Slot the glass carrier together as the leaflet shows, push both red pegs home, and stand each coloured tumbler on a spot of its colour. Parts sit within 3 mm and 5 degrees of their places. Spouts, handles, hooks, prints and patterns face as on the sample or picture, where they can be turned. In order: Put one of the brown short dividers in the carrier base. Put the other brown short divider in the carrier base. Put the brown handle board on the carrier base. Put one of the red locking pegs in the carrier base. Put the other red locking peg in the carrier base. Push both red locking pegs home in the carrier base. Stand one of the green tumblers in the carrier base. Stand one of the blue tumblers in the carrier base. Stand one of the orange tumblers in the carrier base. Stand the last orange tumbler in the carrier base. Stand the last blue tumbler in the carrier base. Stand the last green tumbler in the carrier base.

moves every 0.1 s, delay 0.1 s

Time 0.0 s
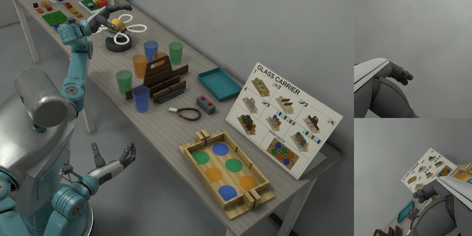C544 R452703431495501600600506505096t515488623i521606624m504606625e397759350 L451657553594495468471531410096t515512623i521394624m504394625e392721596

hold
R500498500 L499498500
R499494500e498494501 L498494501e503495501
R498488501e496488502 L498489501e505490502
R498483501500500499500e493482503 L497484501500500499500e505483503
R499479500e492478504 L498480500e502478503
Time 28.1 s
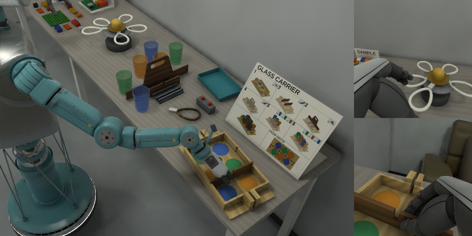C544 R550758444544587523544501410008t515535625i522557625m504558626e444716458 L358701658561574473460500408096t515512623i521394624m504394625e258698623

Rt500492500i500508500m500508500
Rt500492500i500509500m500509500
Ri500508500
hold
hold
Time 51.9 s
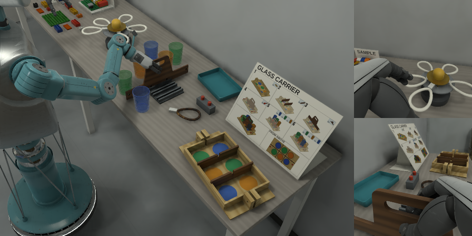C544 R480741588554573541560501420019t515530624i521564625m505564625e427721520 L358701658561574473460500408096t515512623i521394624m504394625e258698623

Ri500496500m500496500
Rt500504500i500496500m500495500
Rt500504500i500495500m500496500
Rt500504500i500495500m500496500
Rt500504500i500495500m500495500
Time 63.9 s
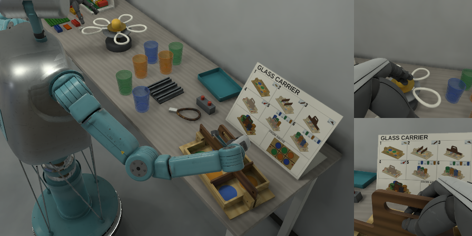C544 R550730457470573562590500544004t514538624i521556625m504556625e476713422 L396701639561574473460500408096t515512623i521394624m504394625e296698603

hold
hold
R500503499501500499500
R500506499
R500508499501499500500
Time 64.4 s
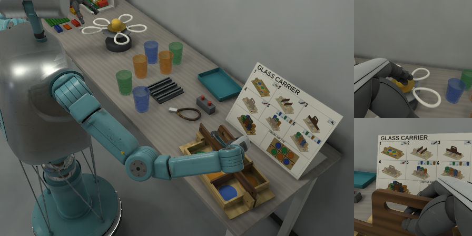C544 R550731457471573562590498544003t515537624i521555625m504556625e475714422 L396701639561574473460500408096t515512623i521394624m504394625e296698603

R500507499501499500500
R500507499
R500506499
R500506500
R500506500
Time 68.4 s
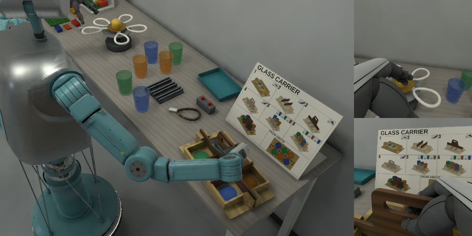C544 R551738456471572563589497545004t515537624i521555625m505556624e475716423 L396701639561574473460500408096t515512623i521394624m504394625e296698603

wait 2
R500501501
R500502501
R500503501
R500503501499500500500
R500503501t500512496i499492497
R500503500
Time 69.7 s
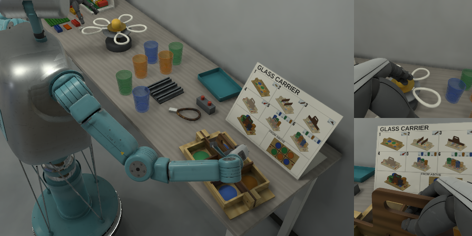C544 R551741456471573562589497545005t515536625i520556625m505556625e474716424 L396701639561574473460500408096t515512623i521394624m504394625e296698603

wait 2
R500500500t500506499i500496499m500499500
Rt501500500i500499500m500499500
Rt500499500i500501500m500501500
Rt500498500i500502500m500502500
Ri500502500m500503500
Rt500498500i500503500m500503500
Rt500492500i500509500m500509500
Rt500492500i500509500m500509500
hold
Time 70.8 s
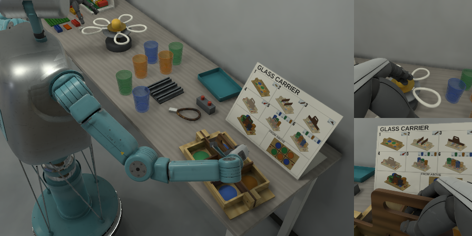C544 R551741456471573562589497545018t515530625i520562625m505563625e475716424 L396701639561574473460500408096t515512623i521394624m504394625e296698603

Ri501503500
hold
hold
Ri500501500
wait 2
R501486498t500497500i500503500m500503500
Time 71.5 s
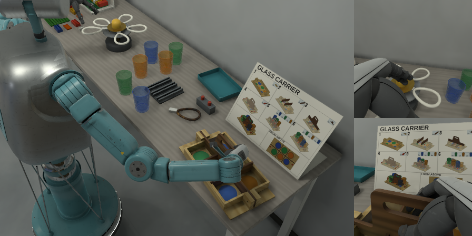C544 R551741457471573562589497545027t515526625i521568625m505568625e474716424 L396701639561574473460500408096t515512623i521394624m504394625e296698603

R502471497499500500500
R502459502498499499500i500502500
R500457511496498497500
R498459526492497494500
R495465540489496491500
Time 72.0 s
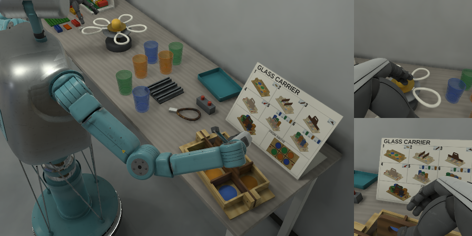C544 R551722461472578556588496548032t515523625i521570625m505571625e477711423 L396701639561574474460500408096t515512623i521394624m504394625e296698603

R493473549488495490500
R493481553488494489500
R493488555488494489500
R492494557488494489500
R491498557488494490500
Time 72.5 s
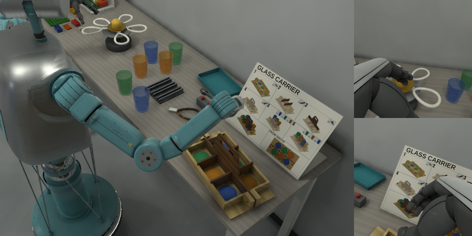C544 R548713488484593534581493558032t515523625i521570625m505571625e483709430 L396701639561575474460500408096t515512623i521394624m504394625e296698603

R492499557488495490500
R492499557488495489500
R492500557488494489500
R491506556487494489500
R492513554487494489500
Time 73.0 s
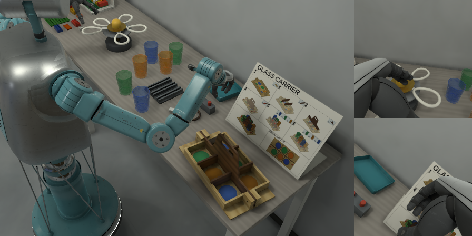C544 R545714517500600510574493567032t515523625i521570625m505571625e489707449 L396701639561575474460500408096t515512623i521394624m504394625e296698603

R492524549487494489500
R493533543487494489500
R494541538487494489500
R494544534488494489500
R495547528489495491500
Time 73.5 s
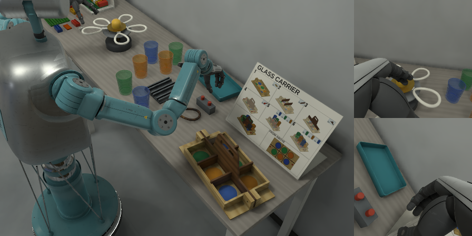C544 R542732539519597486565498576032t515523625i521570625m505571625e488711466 L396701639561575474460500408096t515512623i521394624m504394625e296698603

R496546522491496493500
R497540513495497495500
R498531505
R500517500
R500506500
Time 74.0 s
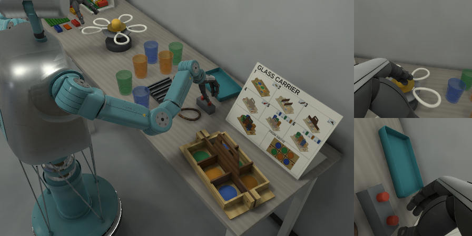C544 R541750545527594479562500579032t515523625i521570625m505571625e484716471 L396701639561574474460500408096t515512623i521394624m504394625e296698603

hold
hold
hold
R498506500
R496513501
R496517501
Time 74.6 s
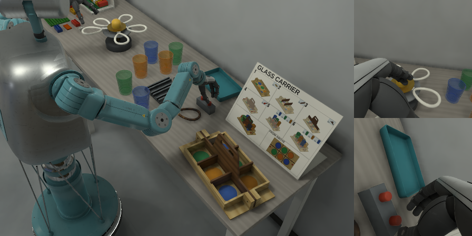C544 R541752545527594479562500579032t515523625i521570625m505571625e483717471 L396701639561574473460500408096t515512623i521394624m504394625e296698603

R498516500
R500510500
hold
hold
hold
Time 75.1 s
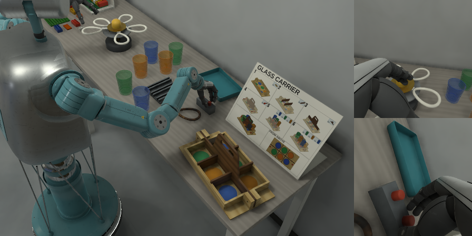C544 R540757545527594479562500579032t515523625i521570625m505571625e482719471 L396701639561574473460500408096t515512623i521394624m504394625e296698603

R500499500t501506500i500495500m500496500
R500498500
Rt500506500i500498500m500496500
Rt500505500i500502500m500496500
Rt500504500m500496500
Rt500505500m500496500
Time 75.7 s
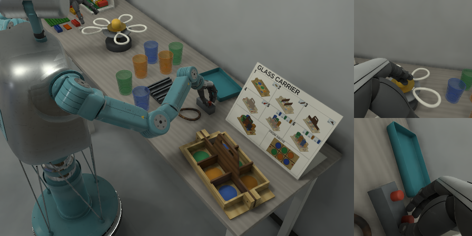C544 R540756545527594479562500579021t515531625i521569625m505564625e482719471 L396701639561574473460500408096t515512623i521394624m504394625e296698603

Rt500499500m500496500
Rm500496500
Rm500496500
Rm499496501
Rm499496500
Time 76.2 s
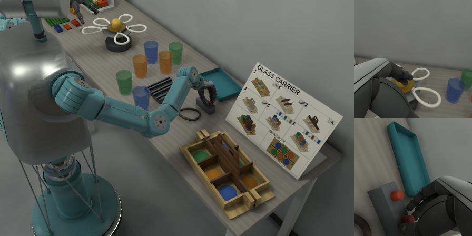C544 R540756545527594479562500579019t515530625i521570625m504558625e482719471 L396701639561574473460500408096t515512623i521394624m504394625e296698603

Rm500495500
Rm500494500
Rt500505499i500498500m500499500
Rt500509498i500496499m500500499
R500495500
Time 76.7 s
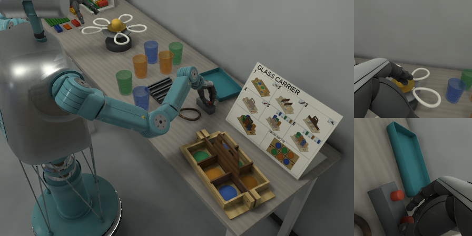C544 R540756545527594479562500579016t515531625i521568625m504556626e482719471 L396701639561574473460500408096t515512623i521394624m504394625e296698603

R500481500i500496499m501497498
R500467499501501500500m501495498
R499458497502502500500t499504499
R497457493505505501500
R495463488509509502500m500494498
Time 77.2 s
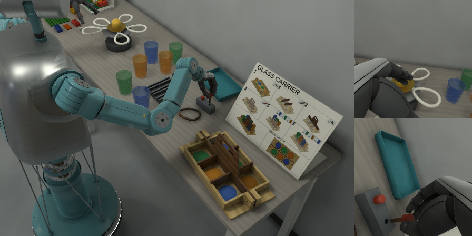C544 R539740544526595482564497577012t516533624i521564624m504557626e485715470 L396701639561574473460500408096t515512623i521394624m504394625e296698603

R493470483512511502500t500506498i500499500m500494497
R492474482513512502500t500507498i500498500
R492474482514513502500t500508498i500497500m500494497
R491475482514513502500t499509497i500497499m500493497
R492476482514513502500t499510497i500497499
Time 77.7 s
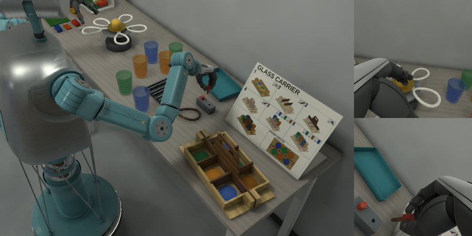C544 R535725535521598500579483558009t517535624i521562624m504556626e484717461 L396701639561574473460500408096t515512623i521394624m504394625e296698603

R492476482513513502500t498510497
R492476482513513502500i499497499m501492496
R491476483513512502500
R492477484513511501500
R494482487510509501500
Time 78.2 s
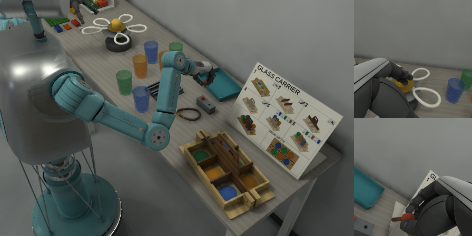C544 R530712527521596520590474534009t517535624i521562624m504556625e482720456 L396701639561574473460500408096t515512623i521394624m504394625e296698603

R496488491507507501500
R498494496
hold
Rt497510497i500496499
hold
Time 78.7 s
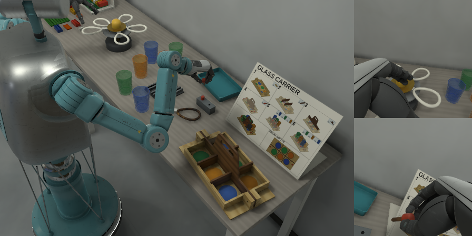C544 R529709525521595525592472526009t517535624i521562624m504556625e482720455 L396701639561574473460500408096t515512623i521394624m504394625e296698603

hold
hold
B500499500
B499494499
Rt496510497i500497499 B498486497
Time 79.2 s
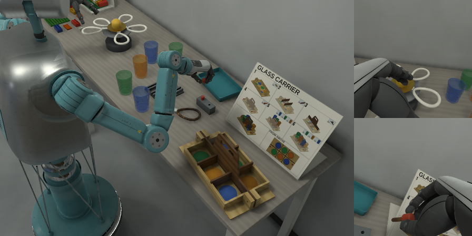C544 R530709524521595524592472526009t516535624i521561624m504556625e482720454 L396701638561574473460500408096t515512623i521394624m504394625e297698602

B496477495
B495468494
B495461493
B494454491
B492448490
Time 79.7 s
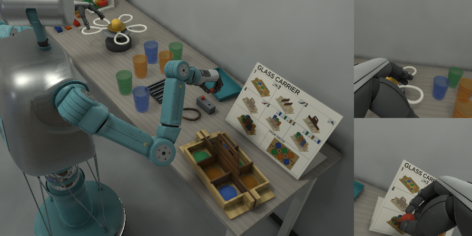C544 R539709504522595524593472524009t515535624i521561624m504556625e490720435 L409701621561574472458500409096t515512623i521394624m504394625e308698588

B491443489
B491439488
B491435488
R500501500 B491433488
B490432487
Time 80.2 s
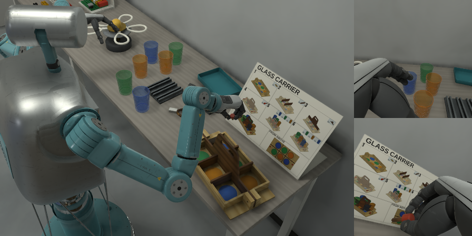C544 R556709465523595523594472520009t515535624i521561624m504556625e503720399 L431701588559574469454500411096t515512623i521394624m504394625e329698560

B490432487
B490433487
B490436487
B491439488
B492442489
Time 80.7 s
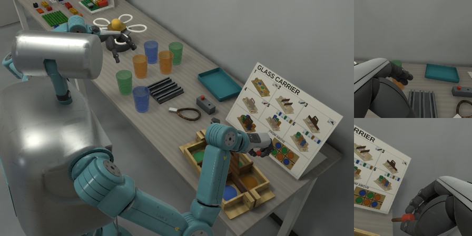C544 R571709423524595522595472515009t515535624i521561624m504556625e515721360 L452701552558574466450500414096t515512623i521394624m504394625e349698529

B492447490
B493454491
B494461493
B496468494
B497476495
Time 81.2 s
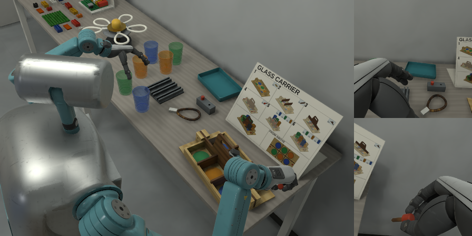C544 R580709395525595521595472512009t515535624i521561624m504556625e522721334 L466701528557574465447500415096t515512623i521394624m504394625e361698508

B498484497
B499492499
hold
hold
hold
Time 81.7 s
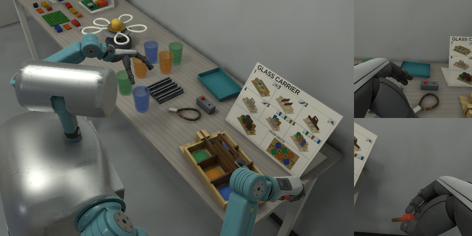C544 R582709390525595521595472512009t515535624i521561624m504556625e524721329 L468701524556574464446500416096t515512623i521394624m504394625e364698504

hold
hold
R500504500e499506504 L500504500e504511500
R501513501e499518509 L501512501e511529500
R501522501e499529512 L501521501e516543499
R501526501e500533512 L501525501e517548498
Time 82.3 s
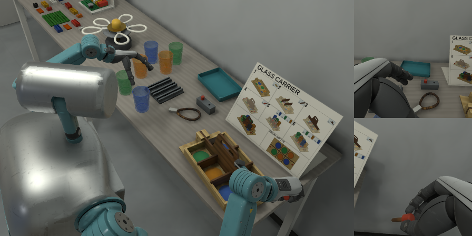C544 R582713390525595521595473512009t515535624i521561624m504556625e523727332 L468705524556574464446500416096t515512623i521394624m504394625e367709504

R500524500t496510497m501491496e500532512 L501525500e517546498
R499520499500500500500e502529512 L500521499e517541499
R499512499e503522512 L499513499e515532500
Re501512511 Le511518501
R499498500t498511496i500499500 L499499500
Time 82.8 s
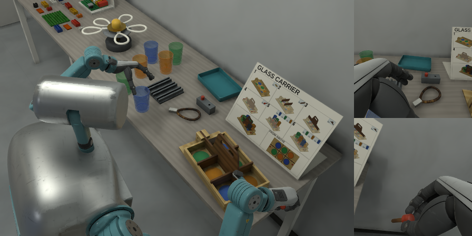C544 R582723390525595521595473512009t514534624i521560624m504556626e524741338 L468715524556574464446500416096t515512623i521394624m504394625e375727503

hold
R500501500
Rt500510497i500496499
Rt503506499i500494498m500500501 Lt500499500i500501500m500501500
Ri500493498 L502501511501498500500t500494501i500506501m500507500
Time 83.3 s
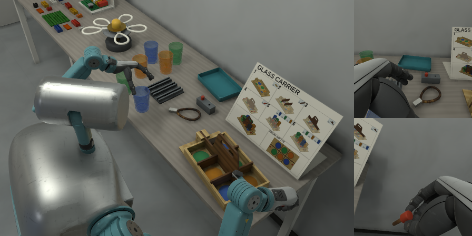C544 R582723390525595521595473512003t511538623i521563625m504549623e524741338 L468715524556574464446500416096t515512623i521394624m504394625e375727503

L507502526501496500500t500488501i500511501m500512500
Rt503504499i499496499 L512505539502495501500t500485501i500514501m500512500
Rt503502500i499498500m500500501 L517510547503494502500t500487500i500512500m500512500
Rt503502500 L523518546503495503500t500488500i500511500m500512500
Ri500496499 L528525541503496505500t500487500i500511500m500512500
